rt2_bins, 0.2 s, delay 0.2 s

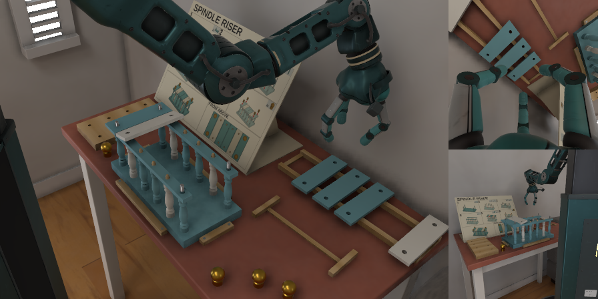R 539 220 191, -11 5 -99, -84 53 12, 65, tips 0 -41 152, 35 20 153, -35 20 153. Base. Camera 266 -564 763, 3 78 -62, 100 -2 1

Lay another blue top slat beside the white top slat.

0 128 133 119 128 124 154 144 128 128 128 128 128 128 128 128 128 128 128 128
